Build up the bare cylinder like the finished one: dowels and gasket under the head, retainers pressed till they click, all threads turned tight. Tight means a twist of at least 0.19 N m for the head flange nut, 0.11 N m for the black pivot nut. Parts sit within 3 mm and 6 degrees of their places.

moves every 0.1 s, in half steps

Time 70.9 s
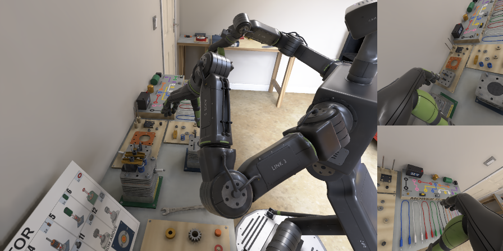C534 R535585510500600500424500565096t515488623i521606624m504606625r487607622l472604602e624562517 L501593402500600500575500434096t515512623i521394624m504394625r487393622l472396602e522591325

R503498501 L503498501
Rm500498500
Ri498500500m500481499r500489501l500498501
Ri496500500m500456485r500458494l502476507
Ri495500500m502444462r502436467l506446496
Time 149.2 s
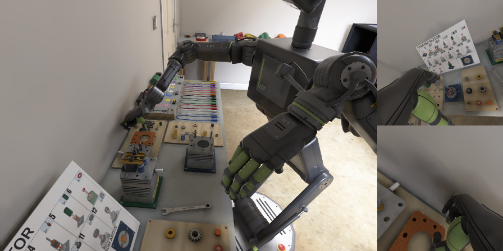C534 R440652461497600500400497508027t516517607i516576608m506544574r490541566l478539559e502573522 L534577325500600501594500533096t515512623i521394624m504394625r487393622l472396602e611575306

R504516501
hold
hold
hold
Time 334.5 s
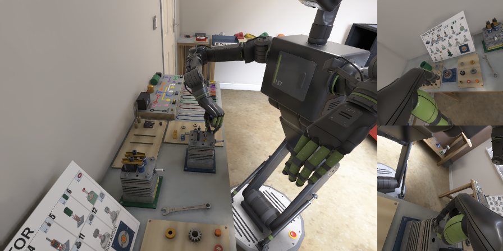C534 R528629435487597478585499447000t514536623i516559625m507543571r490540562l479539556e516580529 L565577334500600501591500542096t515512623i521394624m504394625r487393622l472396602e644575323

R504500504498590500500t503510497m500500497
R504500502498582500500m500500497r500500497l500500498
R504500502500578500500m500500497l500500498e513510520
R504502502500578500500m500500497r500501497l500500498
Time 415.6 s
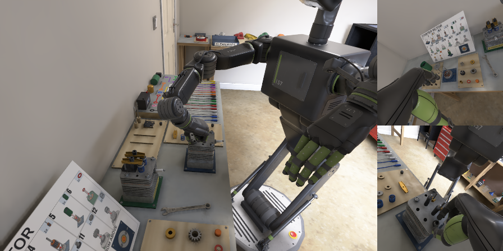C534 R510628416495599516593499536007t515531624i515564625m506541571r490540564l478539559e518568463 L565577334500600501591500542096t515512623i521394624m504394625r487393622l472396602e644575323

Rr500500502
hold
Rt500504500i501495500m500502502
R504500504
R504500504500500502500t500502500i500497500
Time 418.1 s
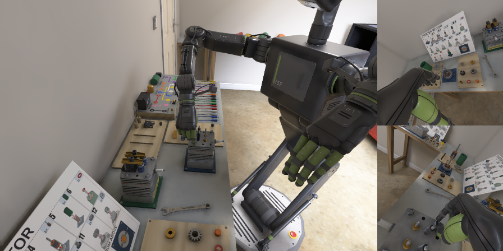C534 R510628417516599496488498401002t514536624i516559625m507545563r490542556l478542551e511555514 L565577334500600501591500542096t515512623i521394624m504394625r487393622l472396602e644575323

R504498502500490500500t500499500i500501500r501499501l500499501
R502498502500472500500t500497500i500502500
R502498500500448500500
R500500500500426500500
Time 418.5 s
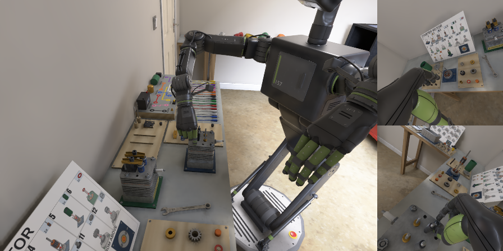C534 R510628417517599500510498400005t514533624i516561625m507545563r491541557l478541551e510561513 L565577335500600501591500542096t515512623i521394624m504394625r487393622l472396602e644575323

R500500498500410500500e494542432
R502498498500402500500m500500501
R504496498500398502500i499500499
R504498500500396502500e510510382
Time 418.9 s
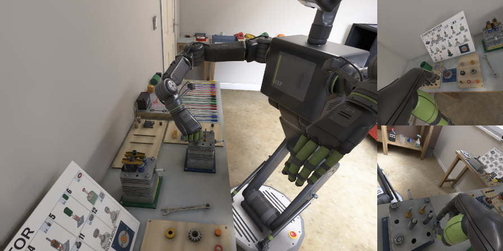C534 R510628416512599511572499431006t514533624i516561625m507545564r491541557l478541552e509569495 L565577334500600501591500542096t515512623i521394624m504394625r487393622l472396602e644575323

R504498500502398502500
R504496500502400502500
R504498502502400502500e537496395
R502498504502410502500
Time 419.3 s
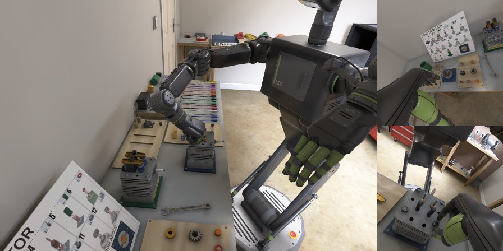C534 R510628416501599516600499499007t514532624i515562625m507545564r491541557l478541552e515570471 L565577334500600501591500542096t515512623i521394624m504394625r487393622l472396602e644575323

R502496504502424502500
R502498504502450502500m500499501r500500502l501500501
R500498504500480502500t501499500m500500502r500498503l501499504
Ri500501501m500498505r499499506l500499503
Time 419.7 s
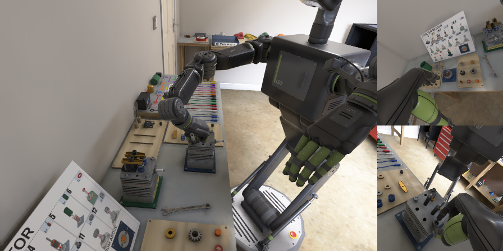C534 R511628416495599516593499536006t514532624i515562625m507545565r491541559l478541553e519569463 L565577334500600501591500542096t515512623i521394624m504394625r487393622l472396602e644575323

Rt501498501m500499504r499500504l501498503
R500498504t500500501i500500501m499499508r499501506l500499505
Rt500504500i500495500
R500498504t500502499i500497499r500500503l500500503
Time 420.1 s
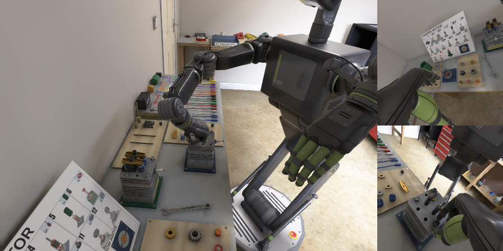C534 R510628416494599516593499536006t515532624i515562626m506543573r490540565l478539558e518569463 L565577334500600501591500542096t515512623i521394624m504394625r487393622l472396602e644575323

Rt501507498i501493498m500500501r500500499l501500500
Rt501510497i502489496m500500497r500500497l501500497
R500498504500520500500t501513496i502485495
R500498504500546502500m500500497r500500497e487498528
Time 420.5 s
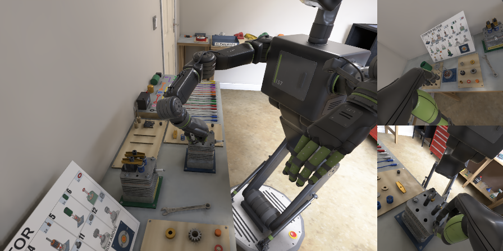C534 R510629416496598517597499526001t515535623i516559625m506544571r490540563l479539557e518569464 L565577334500600501591500542096t515512623i521394624m504394625r487393622l472396602e644575323

R498498504500572502500m500500497r500500497l501501498
R496498504498592500500t502512496i502488496m500500497l501501498
R496498506498602500500m500500497r500500497l500501498e467502601
R496498506498604500500m500500497l500500498
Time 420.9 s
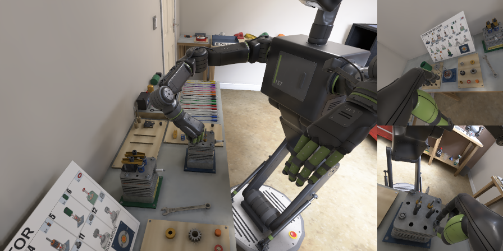C534 R510628416507599516592500460001t514536623i516559625m506544568r490540560l479540554e512569480 L565577334500600501591500542096t515512623i521394624m504394625r487393622l472396602e644575323

R498498508498604500500m500500497r500501497l500500498e480494617
R498498508496606500500e488488614
R500498508498602500500i502487495m500500497r500501498l500501498e497478604
R500498508498598500500e505468590
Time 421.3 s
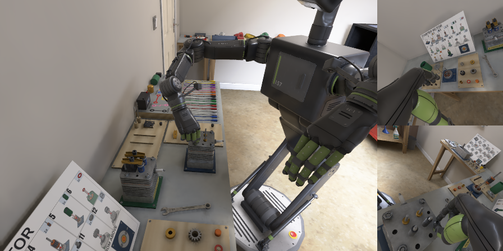C534 R510628416515599506538500407001t514536623i516559625m506544565r490541558l479541552e509566504 L565577334500600501591500542096t515512623i521394624m504394625r487393622l472396602e643576323

R502500508498590500500m500501498r500501498e506460564
R502498506498578500500e507444542
R504498506498554500500
R504498504498526500500
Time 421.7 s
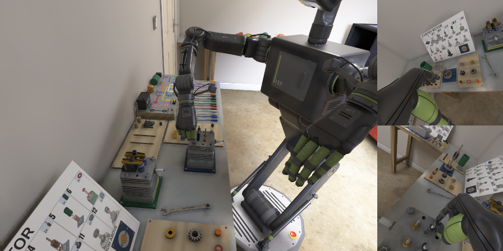C534 R510628417516599497489499401001t514536623i516560625m506545563r490542556l478541551e510556514 L565577334500600501591500542096t515512623i521394624m504394625r487393622l472396602e644575323

hold
hold
hold
R502498504500494500500t502506499i501493498r500501500
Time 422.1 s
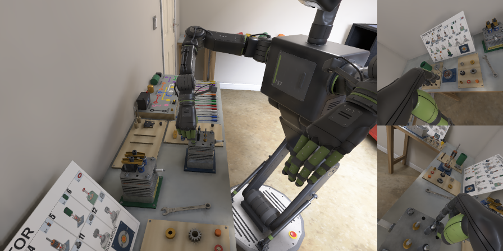C534 R510628417516599496489498401001t514536623i516559625m506545563r490542556l478541551e511555514 L565577334500600501591500542096t515512623i521394624m504394625r487393622l472396602e644575323

R502498502500484500500t500501500i500499500r500500499
R502498502500464500500t500498500i500502500r500499500
R502498502500444500500r500499500
R500500500500422500500e492544448
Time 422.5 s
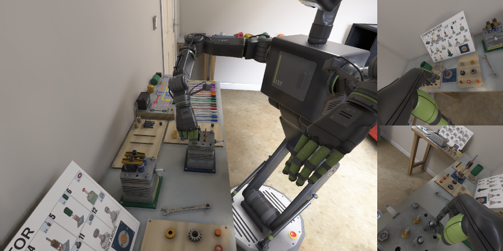C534 R510628417517599502521499402004t514534623i516562625m506545563r490541556l478541551e510562512 L565577335500600501591500542096t515512623i521394624m504394625r487393622l472396602e644575323

R500498498500406500500r500501500
R502496496500398500500
R504498498500398502500e504518390
R506498500500400502500
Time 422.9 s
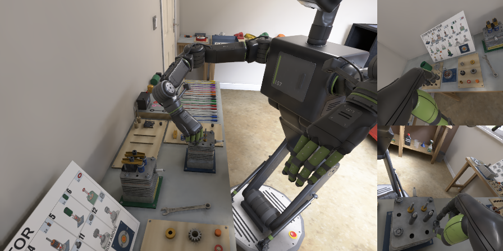C534 R510628416510599513582499442005t514534623i516562625m506545563r490542556l478541551e509569493 L565577334500600501591500542096t515512623i521394624m504394625r487393622l472396602e644576323

R504498502502398502500
R504500504502398500500e532496385
R504498502502402500500
R504498502502414502500
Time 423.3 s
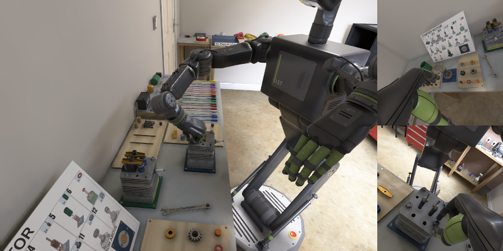C534 R510628416500599516599498512005t515533624i516562625m506545563r490542556l478541551e515569470 L565577334500600501591500542096t515512623i521394624m504394625r487393622l472396602e644575323

R504500504502430504500
R500498506502460504500
hold
R500498506500498500500
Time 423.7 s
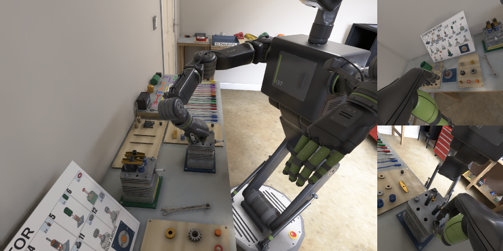C534 R510629416494598517593500536005t514533623i516562625m506545563r490542556l478541551e518569463 L565577334500600501591500542096t515512623i521394624m504394625r487393622l472396602e644575323

R500498504
hold
hold
Rt501502501i500497500m500499511r500498510l501498508
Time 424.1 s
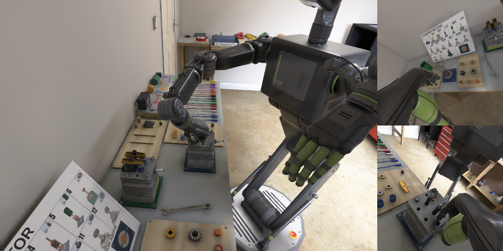C534 R510629416494598517593499536005t514534623i516562625m506545563r490542557l478541551e518569463 L565577334500600501591500542096t515512623i521394624m504394625r487393622l472396602e644575323

hold
Rt501499501i500499500
R502498504500506500500t501505498i501495498m500500501r499500501l500500501
R500500502500528500500t501510496i501490496m500500497r500500497l500500498
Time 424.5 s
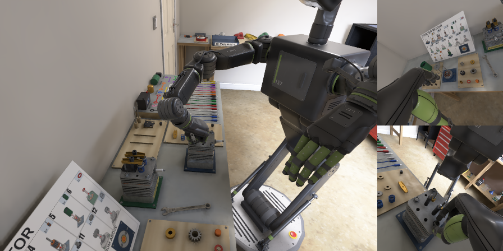C534 R510629416495598517595499532003t515534624i516560625m506544573r490540565l479539559e518569463 L565577334500600501591500542096t515512623i521394624m504394625r487393622l472396602e644575323

R498500502498554500500t501513495i502488496e485502534
R498498504498578502500m500500497r500500497l501500497
R498496506498594502500m500500497r500500497
R498496506498602500500m500500497l501501498e467500603
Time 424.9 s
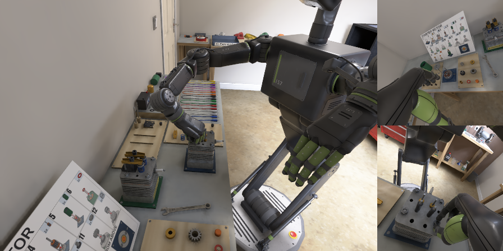C534 R510629416504599516596500472001t514536623i516559625m506544569r490540561l479539555e513570476 L565577334500600501591500542096t515512623i521394624m504394625r487393622l472396602e644575323

R498496506498602498500m500500497r500500497l500500498
R498496508498604498500e484492619
R500498508498604500500t503511497m500500497r500501497l500500498e492484612
R500498508498600500500e499474598
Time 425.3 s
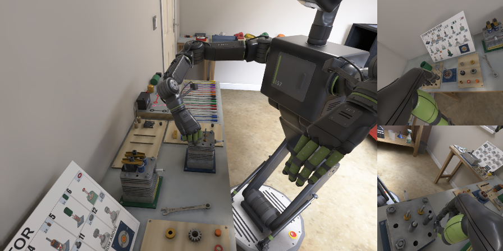C534 R510629416515599508549500413001t513536623i516559625m507544566r491540558l479539553e509567501 L565577334500600501591500542096t515512623i521394624m504394625r487393622l472396602e644575323

R500498508498596500500
R502498506498584502500i501488496m500501497r499501498l500501499
R502498506498572502500
R504498504498546500500
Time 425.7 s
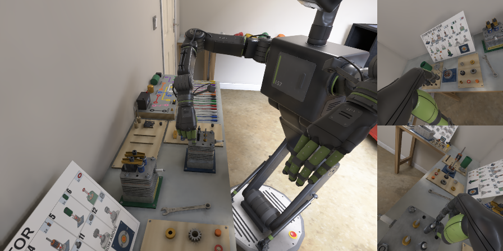C534 R510628417516599497492498400001t514536623i516560625m507545563r490541557l479540552e510558514 L565577334500600501591500542096t515512623i521394624m504394625r487393622l472396602e644576323

hold
R502498504500504500500t503511496r500502499l500501499
hold
hold
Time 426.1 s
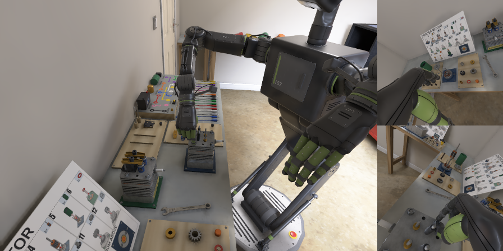C534 R510628417517599496488498401001t514536623i516560625m507545563r490543556l478541551e511556514 L565577334500600501591500542096t515512623i521394624m504394625r487393622l472396602e644576323

R502498502500492500500t503509497i502489496
R502498502500484500500t501504499i501495499
R502498502502466500500t500499500i500501500e496526486
R502498502502444502500t500498500i500503500
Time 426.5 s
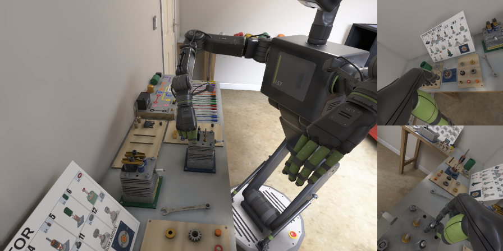C534 R510628417517599500507499400003t515535624i516561625m507545563r490543556l478541551e510559513 L565577334500600501591500542096t515512623i521394624m504394625r487393622l472396602e644575323

R502498500500420500500
R500498498500406500500e494544422
R502498498498400500500
R504498498500398500500
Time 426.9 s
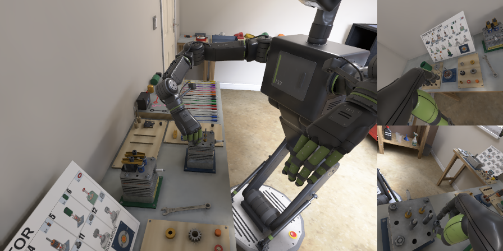C534 R510628416513599510569499428006t515534624i516563625m507545563r490543556l478541551e509568499 L565577334500600501591500542096t515512623i521394624m504394625r487393622l472396602e644575323

R504500500502398500500i500499500e514508381
R504496500500398502500
R504496502500398502500
R504498502502402502500e537494399
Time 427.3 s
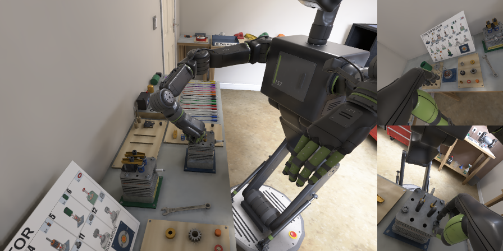C534 R510629416502599516600498495006t515533624i516562625m507545562r490543556l478541551e513570475 L565577334500600501591500542096t515512623i521394624m504394625r487393622l472396602e644575323

R504498502502414502500t499501500
R502496504502430504500
R500498506502460504500
hold
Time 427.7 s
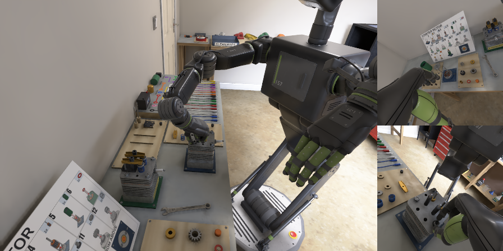C534 R510628416494599516593500536005t514534624i516562625m507545562r490543556l478541551e518568463 L565577334500600501591500542096t515512623i521394624m504394625r487393622l472396602e644575323

hold
hold
R502500502500500500500t501502501i500497501m500499512r500497510l501498509
hold
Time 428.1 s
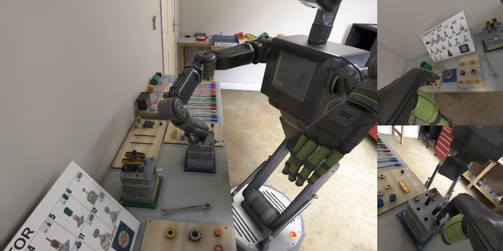C534 R510629416494598516593500536003t514534624i516561626m507543568r490541561l479540555e518569463 L565577334500600501591500542096t515512623i521394624m504394625r487393622l472396602e644575323

Rt501499500i500499500
R500498504500504500500t501505498i500494498m500500502r500500502l500500501
R500498504500528500500t501510496i501490496m500500497r500500497l500500497
R498498504500556500500t502512496i502488496e485500534
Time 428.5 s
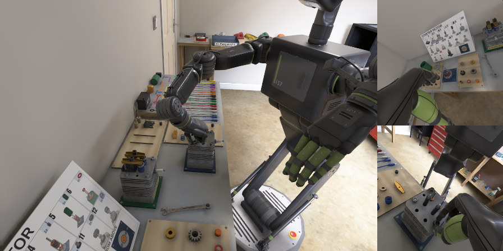C534 R510629416497598517597499522002t514535624i516559625m507544572r490540564l479539558e518569464 L565577334500600501591500542096t515512623i521394624m504394625r487393622l472396602e644575323

R496498504498580500500t502513496i502488496m500500497r500500497
R496498506498594500500t502511496i502490496m500500497r500500497l501501498
R498498506498602500500t502512496i502488495m500500497l501501498e467502603
R498496506498604500500m500500497r500500497l501501498
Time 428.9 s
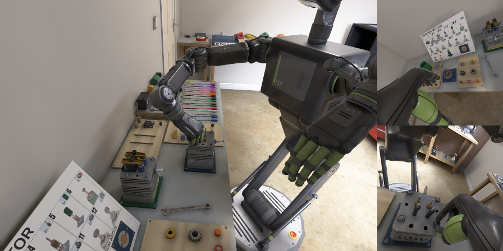C534 R510629416508599515589500454000t514536623i516559625m507544569r490540560l479540555e511569482 L565577334500600501591500542096t515512623i521394624m504394625r487393622l472396602e644575323

R498496506498604500500i502488496m500500497r500501497l500500498
R500496508498604500500m500500497l500500498e492484612
R502496508498600500500e499470600
R502498508498596500500m500500497r500501498l500501498e503462582
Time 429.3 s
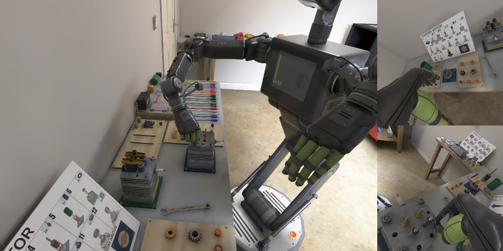C534 R510629417516599505533499405000t513537623i516560625m507544565r490541558l479540553e509566506 L565577334500600501591500542096t515512623i521394624m504394625r487393622l472396602e644575323

R502498506498586500500e506454554
R502498506498572500500
R504496504498546500500m500501499r499501499l500501499
R504496502498520500500
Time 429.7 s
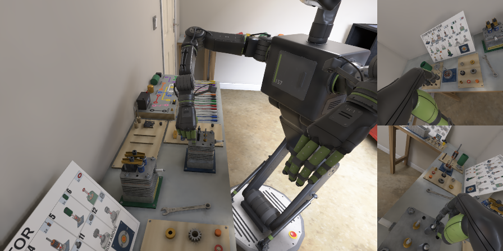C534 R510629417517598496489498401001t513537623i516560625m507545563r490542556l478542551e510556514 L565577334500600501591500542096t515512623i521394624m504394625r487393622l472396602e645574323

hold
hold
R502496502500492502500t504510497i501489496r500501500
R502496502500484502500t502505499i501495499
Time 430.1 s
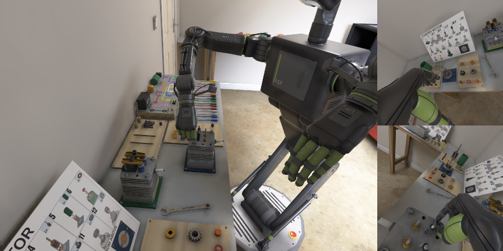C534 R510628417516599497492498400001t514536623i516560625m507545563r490543556l478542551e510556514 L565577334500600501591500542096t515512623i521394624m504394625r487393622l472396602e645574323

R502498502500466500500t500499500i500501500r500499500
R502498500500444500500t499498500i500502500r500499500
R502498500500420500500e492544448
R502498498500406500500
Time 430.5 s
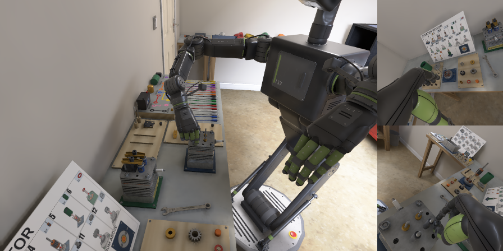C534 R510629417516599505538499408005t513534624i516562625m507545563r490542556l478542551e509564509 L565577335500600501591500542096t515512623i521394624m504394625r487393622l472396602e644575323

R502498498500400500500
R502498498500398500500e507518392
R504498500500398502500
R504498500502400502500
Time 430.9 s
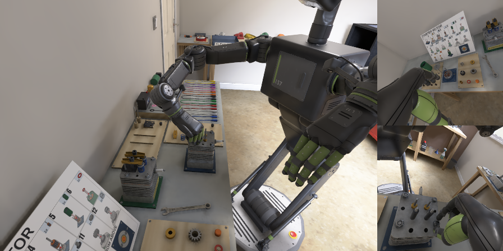C534 R510629416508599514591499459005t513534624i516562625m507545563r490542556l478542551e510569487 L565577334500600501591500542096t515512623i521394624m504394625r487393622l472396602e644575323

R506500502502398502500e530502383
R506498502502400502500
R502498504502414504500
R502498504502432504500t501502499e526488445
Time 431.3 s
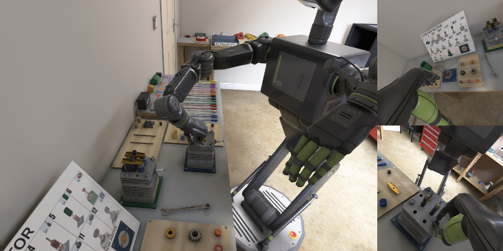C534 R510629416497599516597499525005t513533624i516562625m507545563r490542556l478542551e517569467 L565577334500600501591500542096t515512623i521394624m504394625r487393622l472396602e644575323

R500498504502460502500
hold
hold
hold
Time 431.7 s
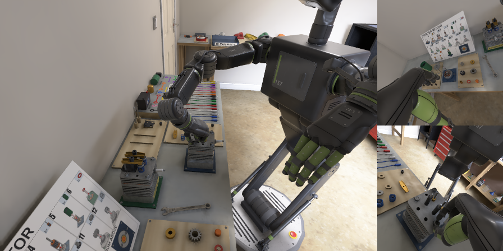C534 R510629416494598516593499536004t513534623i516562625m507545563r490542556l478542551e519568463 L565577334500600501591500542096t515512623i521394624m504394625r487393622l472396602e644575323

R502498504t502501501i500496500m499499511r500498510l501497509
R502498504
Rt501497501i499500500
R500498504500504500500t501503499i500496498m500500502r500501502l500500501
